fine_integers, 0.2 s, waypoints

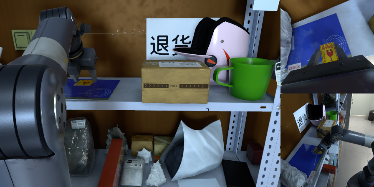R 329 352 1361, 48 44 -76, 67 -74 0, 52. Camera 1 -269 1541, 64 70 -33, 73 -68 -1
32895,35243,136130,-25458,-9835,-9420,5197

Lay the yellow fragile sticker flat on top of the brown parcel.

34488,33376,139183,-25458,-9829,-9426,5073
